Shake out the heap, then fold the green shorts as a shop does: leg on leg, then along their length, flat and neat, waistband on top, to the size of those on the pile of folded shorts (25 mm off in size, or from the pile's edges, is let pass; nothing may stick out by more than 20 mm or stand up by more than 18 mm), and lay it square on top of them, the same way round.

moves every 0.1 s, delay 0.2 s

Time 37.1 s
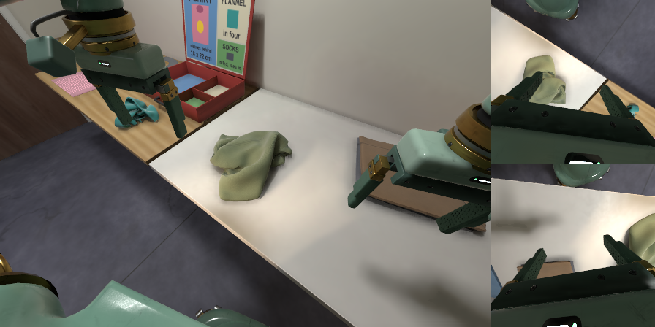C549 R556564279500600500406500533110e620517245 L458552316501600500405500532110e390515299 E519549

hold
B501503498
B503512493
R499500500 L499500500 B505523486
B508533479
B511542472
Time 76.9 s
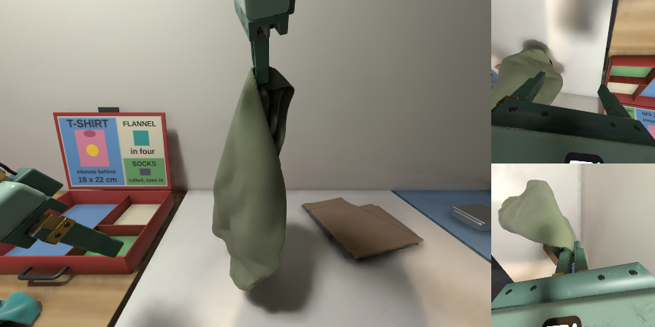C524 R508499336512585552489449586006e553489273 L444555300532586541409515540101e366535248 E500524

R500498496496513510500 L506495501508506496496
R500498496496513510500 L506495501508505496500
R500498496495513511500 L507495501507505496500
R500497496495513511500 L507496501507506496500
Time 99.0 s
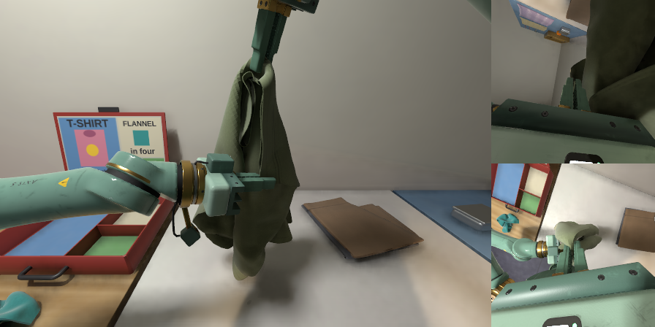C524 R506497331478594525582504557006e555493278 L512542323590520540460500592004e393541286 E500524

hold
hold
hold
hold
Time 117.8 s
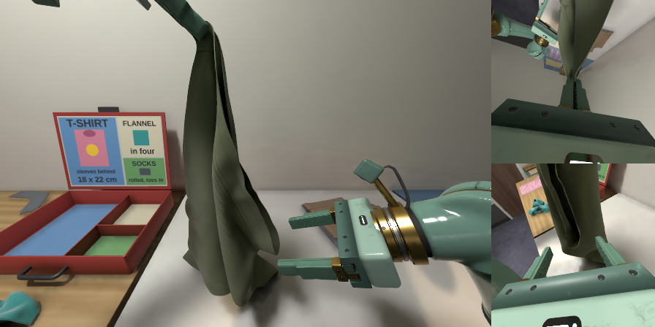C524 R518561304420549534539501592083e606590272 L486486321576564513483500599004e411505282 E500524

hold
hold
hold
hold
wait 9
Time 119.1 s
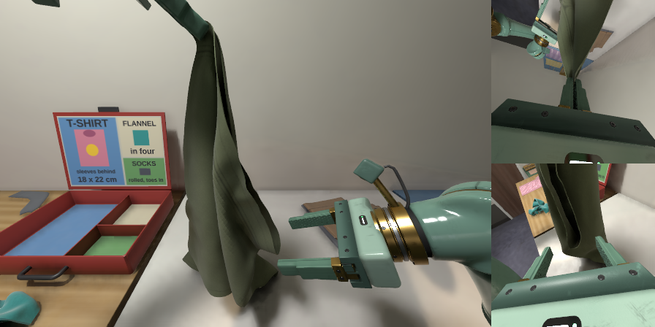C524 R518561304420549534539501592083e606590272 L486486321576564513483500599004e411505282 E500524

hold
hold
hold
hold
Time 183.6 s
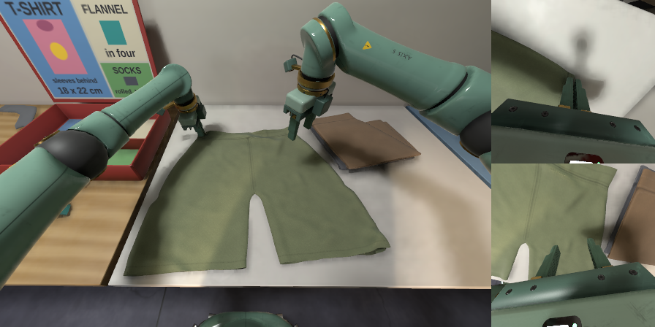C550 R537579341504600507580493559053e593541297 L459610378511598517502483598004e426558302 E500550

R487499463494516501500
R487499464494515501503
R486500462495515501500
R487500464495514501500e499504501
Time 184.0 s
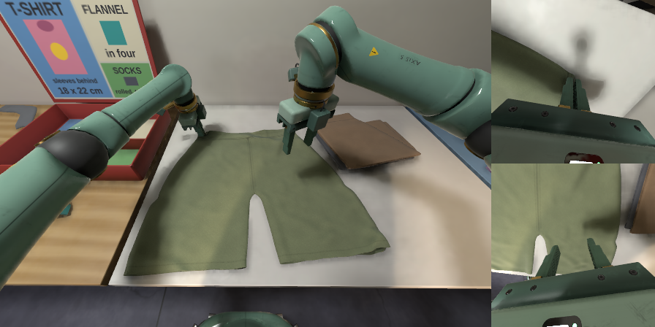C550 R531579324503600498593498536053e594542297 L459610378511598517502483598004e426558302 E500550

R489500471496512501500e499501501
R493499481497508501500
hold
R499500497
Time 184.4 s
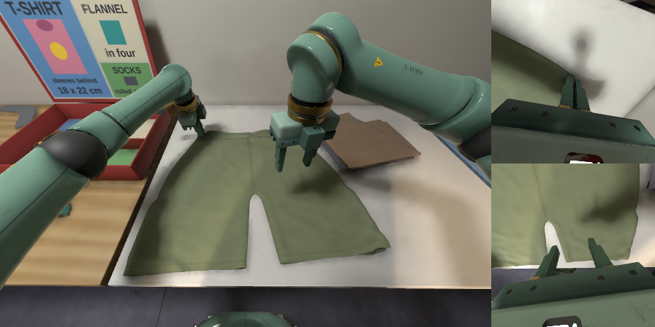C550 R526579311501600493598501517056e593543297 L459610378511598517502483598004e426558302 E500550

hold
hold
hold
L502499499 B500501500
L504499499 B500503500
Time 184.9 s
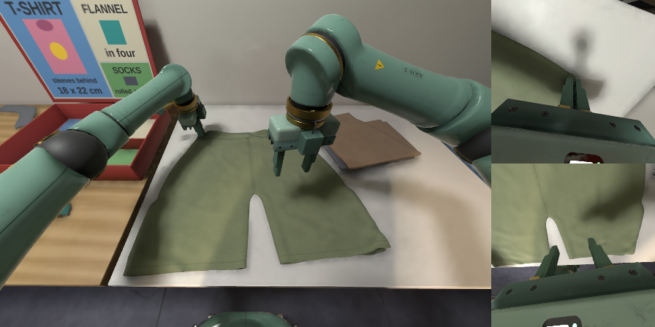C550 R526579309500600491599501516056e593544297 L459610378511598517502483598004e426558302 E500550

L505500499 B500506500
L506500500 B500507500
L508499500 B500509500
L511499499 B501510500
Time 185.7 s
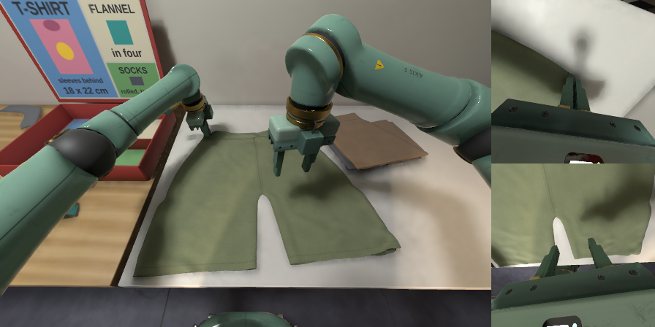C550 R526579309500600491599501516056e593544297 L466610377511598517502483599004e430558302 E500550

L515499499 B500515500
L516499499 B501516500
L515499499 B501516500
L515499499 B500516500
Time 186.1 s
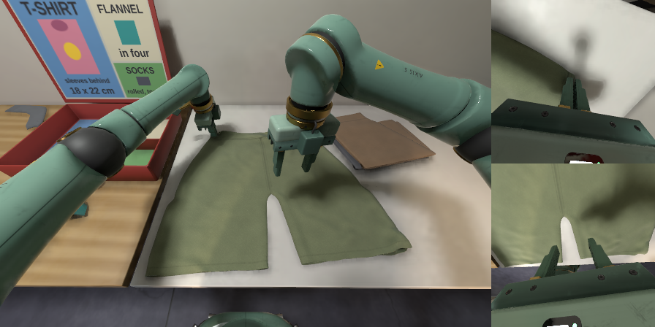C550 R526579309500600491599501516056e593544297 L472610377511598517502483598004e435558303 E500550

L515499499 B500516500
L514499499501499500500 B500515499
L513499500 B501514499
L512499499 B501513500
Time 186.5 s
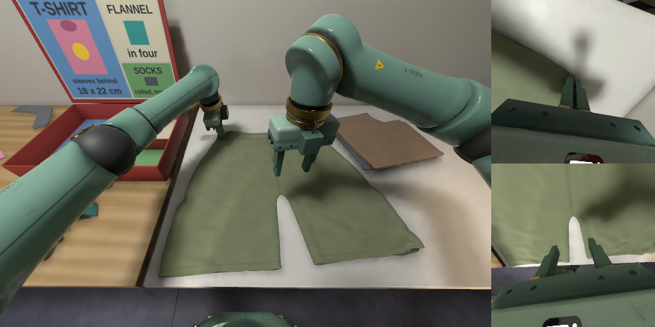C550 R526579309500600491599501516056e593544297 L479610377511598517501482598004e440557303 E500550

L512500499 B500512500
L510499499 B500511500
L508499499 B500509500
L507500500 B500507500
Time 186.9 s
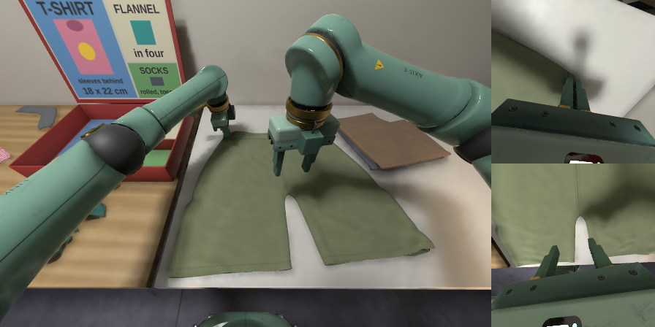C550 R526579309500600491599501516056e593544297 L484610377511598517501482598004e445556303 E500550

L505499499 B500505500
L504498499 B500503500
hold
hold
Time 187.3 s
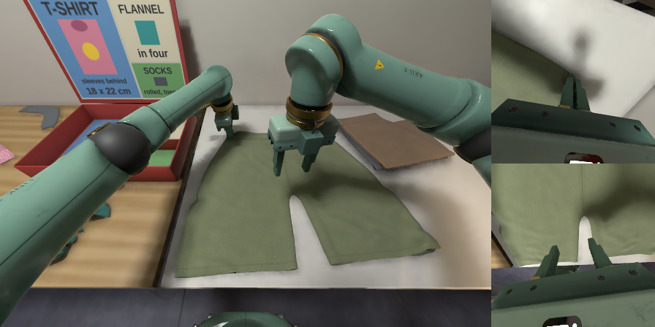C550 R526579309500600491599501516056e593544297 L486610377511598517501482598004e447556303 E500550

hold
R493500494500501500500 L500499499501497499500
R485500489499501500500 L500499499503495499500
R476502484499502500500 L500499499504492498500
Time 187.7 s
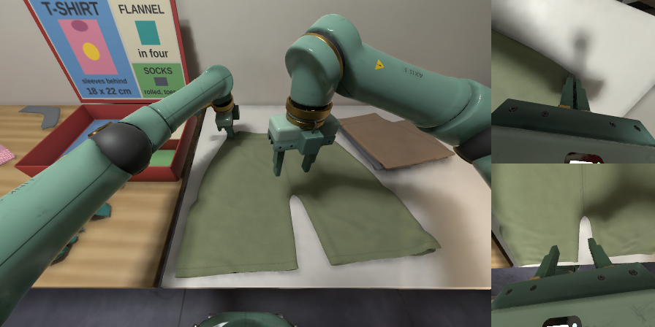C550 R524579309500600491599501516056e592544297 L486609377511598518499482598004e446556303 E500550

R470503479498503500497 L500499499505489497500
R468505477498503499500 L500499499506488497500
R468506478498503500500e470505507 L500499499506489497500
R469507479498503500500 L500499499505489497500
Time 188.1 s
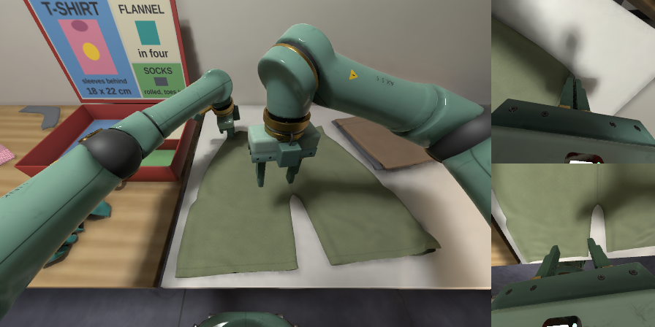C550 R512581301501599489599501512053e581547301 L487609377511596527484475595004e439560303 E500550

R469508479498503500500 L501499499505488497500
R469509479498503500500 L500499500505488497500
R470510480498503500497 L499499500506489497500
R470511480498503500500 L499499500506489498500
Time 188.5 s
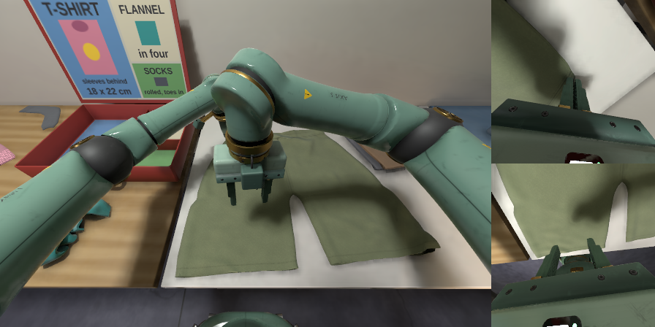C550 R499584292501599486600500507053e568550303 L487609377509593536466469589004e435562302 E500550

R470511481498503500500 L500499500506489498500
R470512482498503501500 L500499500505490497500
R470513482499502501500 L500499499504492496500
R471515482499502500500e472508495 L500499499504493497500
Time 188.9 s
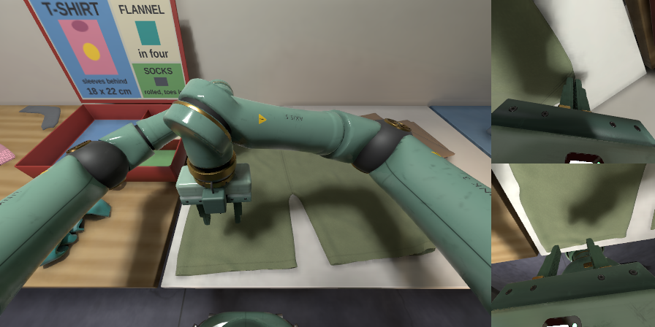C550 R485590284500598482600500503050e554556302 L487609377506589545451463579004e432564301 E500550

R471517482e473508494 L500498500504494497500
R472519483499501501500 L500499500504494497500
R473519484498501501500 L500499500504494496500
R478516488 L500499499503495497500
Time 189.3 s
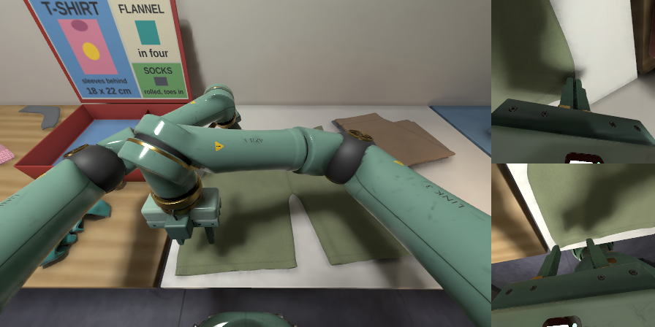C550 R472597276500598481600500500050e541560299 L487608377506586551442461571004e430566300 E500550

R484512492500501500500 L500499500502497498500
R492507495500501500500 L500500500
L500500500501499500500
L500499500
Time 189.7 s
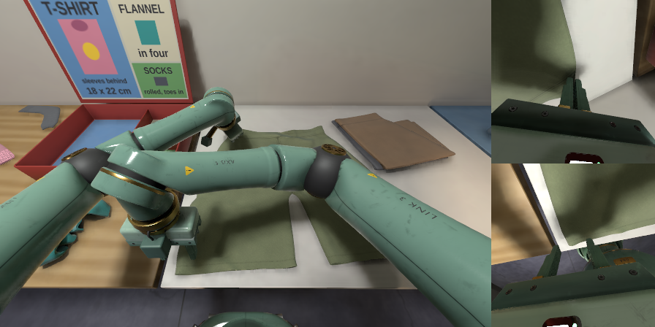C550 R465603272501598479600499499050e535563296 L487608377506584554437461567004e429567299 E500550

hold
hold
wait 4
R500501500
R500502500
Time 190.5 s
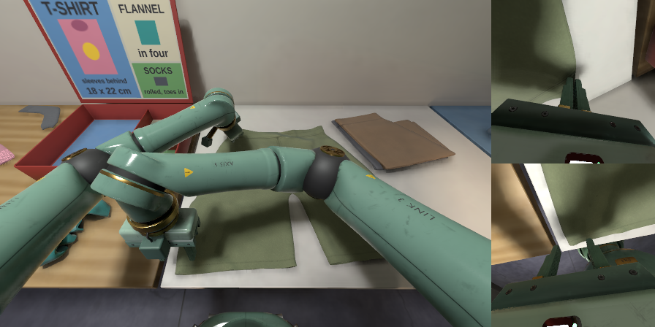C550 R465603272500598479600500499050e535563296 L486608377506584554436461567004e429567299 E500550

R499504500
R499505501500500499500
R499505501
R499505500
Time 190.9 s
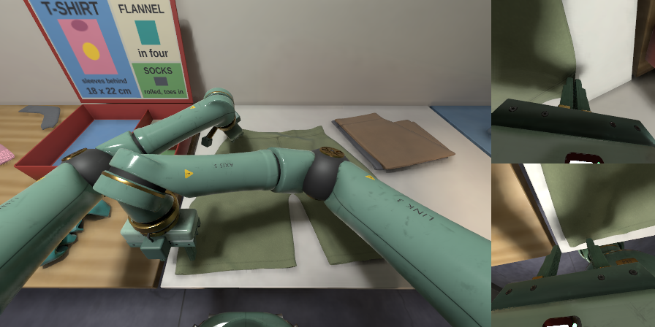C550 R465604273501598479600499499050e535564296 L486608377506584554436461567004e429567299 E500550

R499505500500500499500
R500505500
R500505500
R500505500500500499500
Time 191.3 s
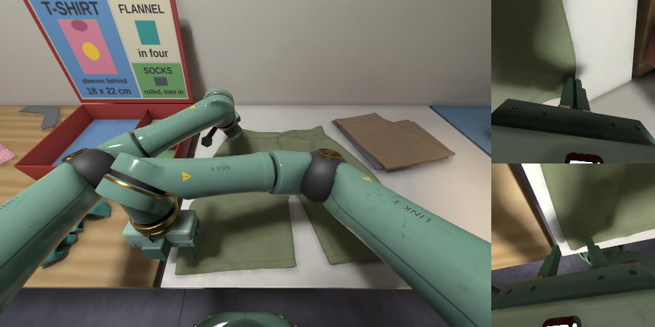C550 R465607273502598479600498499050e534565295 L487608377506584554436461567004e429567299 E500550

R500505500
R499505500
R500505500
R500505500
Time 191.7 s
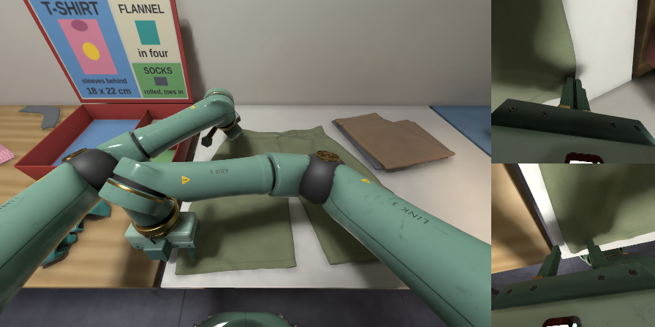C550 R464609273503598479600497499050e534566295 L487608377506584554436461567004e429567299 E500550

R500505500
R500505500
R500505499
R500505499
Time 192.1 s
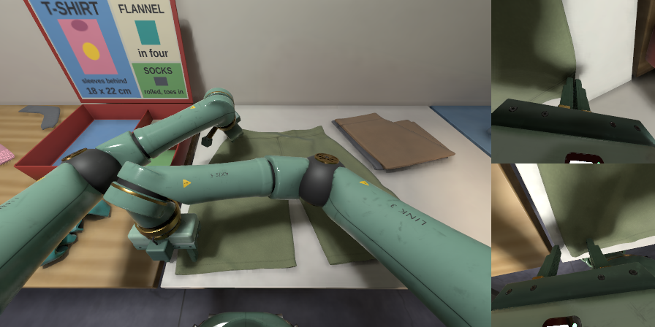C550 R464612273503598479600497499050e534567294 L487608377506584554436461567004e429567299 E500550

R500505500e500498500
R500505500e500497501
R500500499e500502499
Re500505499
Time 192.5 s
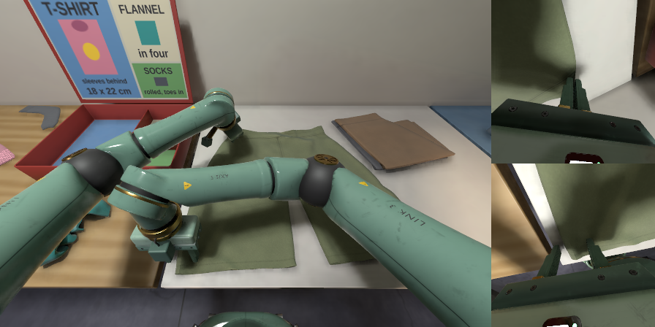C550 R464613274503598479600497499050e534567295 L486608377506584555436461567004e429567300 E500550

hold
hold
hold
hold
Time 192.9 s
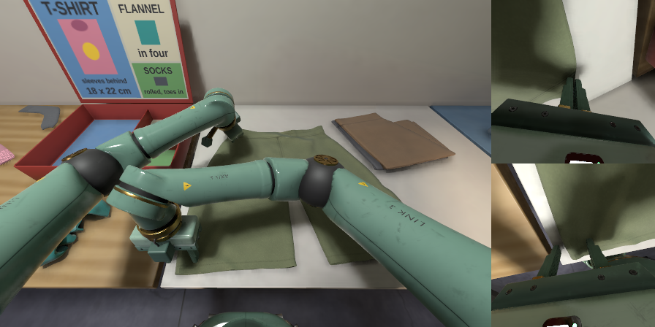C550 R464613273503598479600497499050e534567294 L487608377506584554436461567004e429567299 E500550

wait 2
R500501499500500500494
R502501499
R503501499500500500487
R504502500
R504502500500500500479
R503502500
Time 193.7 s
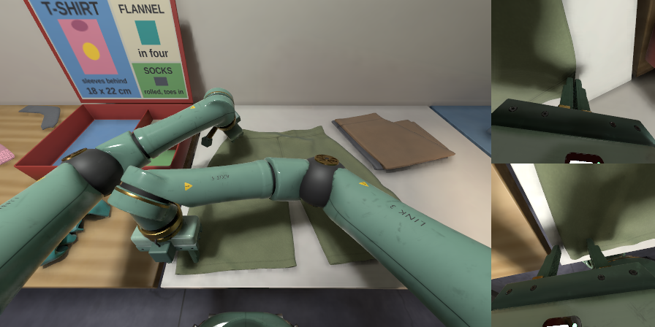C550 R465613273503598479600496499040e535568295 L486608377506584554436461567004e429567299 E500550

R503502500500500500490
R505501499500500500490
R504502499500500500493
R504502500
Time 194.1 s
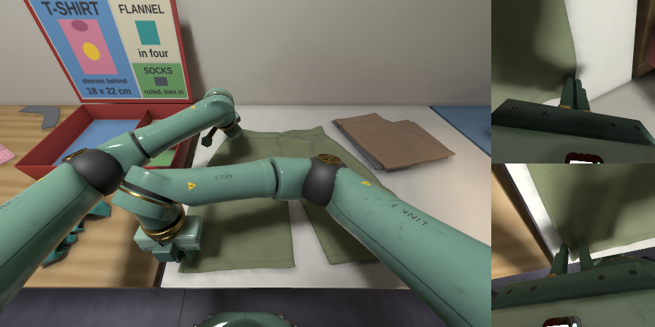C550 R467613273503598479600496500018e536568295 L486608377506584554436461567004e429567299 E500550

R504502500500500500494
R504501499
R504502499
hold
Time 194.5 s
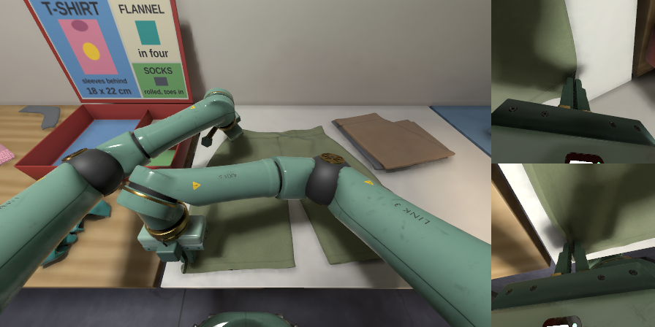C550 R468613273503598480600496499008e538568296 L487608377506584554436461567004e429567299 E500550

hold
R501501500
hold
R501502499
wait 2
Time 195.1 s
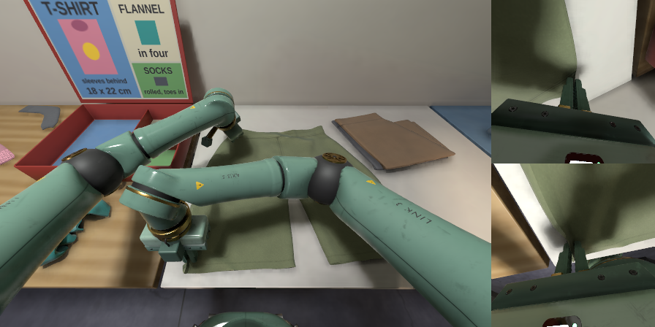C550 R469613273503598479600496499008e538568296 L487608377506584554436461567004e429567299 E500550

hold
hold
hold
hold
R501501500
hold
R500502499
R500502499
hold
hold
hold
hold
R500501500
hold
hold
R501502499
hold
hold
hold
R500501499
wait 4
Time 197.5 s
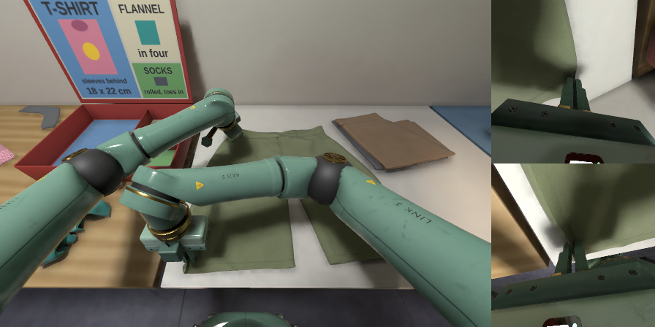C550 R469613273503598479600496499008e538568296 L486608377506584554436461567004e429567299 E500550

hold
R501502499
hold
hold
R500501500
hold
R500502499
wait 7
R500501500
hold
hold
R501502499
hold
hold
hold
hold
R503496500500500501500 L501497500500499499500
R507490500 L503494500499497498500
R512483500500500502500 L505491500499496498500
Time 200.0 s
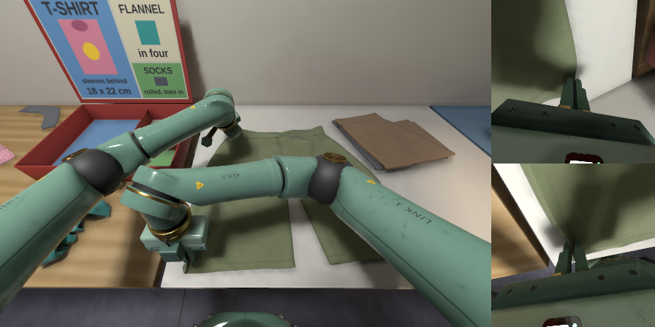C550 R469613273503598479600497500008e539567296 L487608377506584554436461566004e429567299 E500550

R514477500499500503500 L505489500499495497500
R515475500499501503500 L506489500498494497500
R516476500500501503500 L506489500498494497500
R517476500500500503500 L507489500499495496500
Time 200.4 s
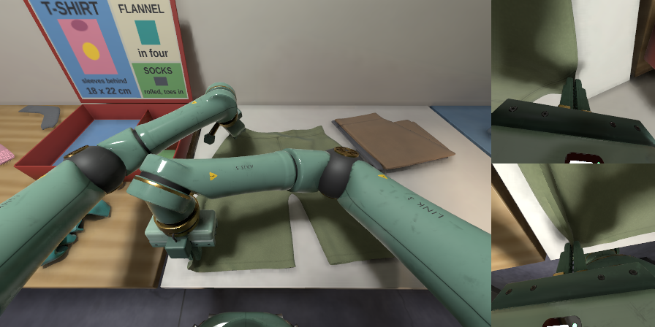C550 R474604274499598479600501499004e545564299 L488604377506585553431465563004e432565300 E500550

R516476501500500503500 L507489501499494496500
R516477501499501504500 L507489501498493496500
R517477501500501505500 L507489500497493496500
R517477501500500505500 L507489500497493496500
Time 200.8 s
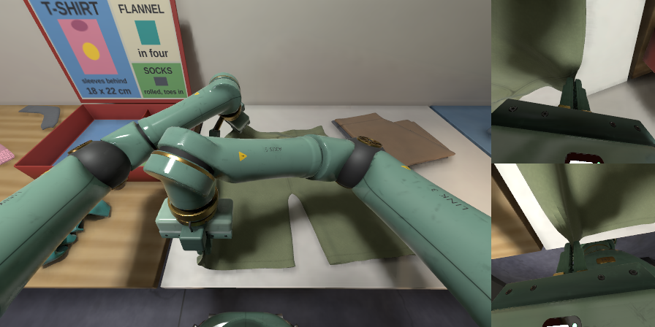C550 R481594274494598479600506498004e554561301 L492600377506586551423471557004e436563302 E500550

R517477501500500504500 L508488500498493495500
R517478501500500504500e518498501 L508489500498493495500
R517478501500500505500 L508489500498493496500
R518478501499500505500 L508489500497493496500
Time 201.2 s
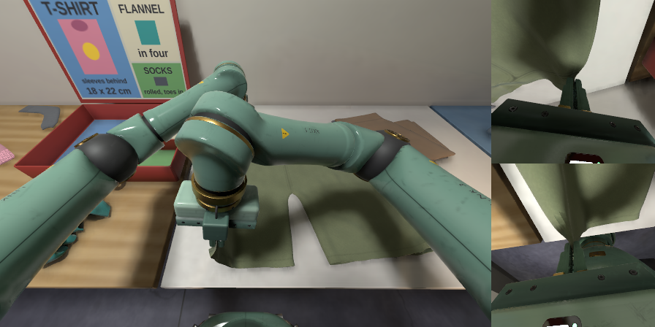C550 R489584275486597480599514497004e562559302 L495595377506587548416479550004e440560302 E500550

R518478501500500505500 L508489500497492495500
R518478502500501505500 L508489501498492495500
R519479502500501505500 L509489501498493495500
R519479502500500505500 L509490500498493495500
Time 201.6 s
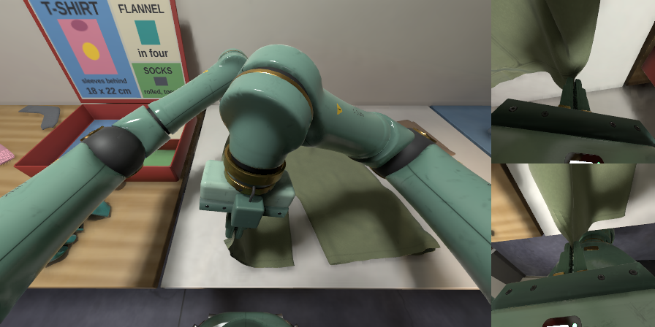C550 R497574275478595480597522497004e571557301 L498591378507589545409487540004e445556303 E500550

R518479502500500504500 L509490500498493496500
R515483501500500503500 L507491500498494497500
R511489500500500503500 L505494500499496497500
R506494500 L503496500
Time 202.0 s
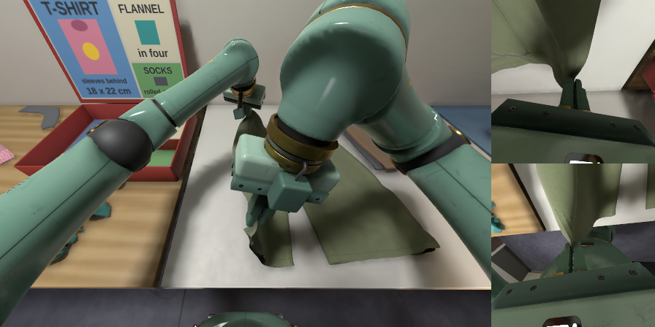C550 R505565277471594481596529496004e580555300 L502587378508590543405494531004e450553303 E500550

L500498500500499500500
hold
hold
hold
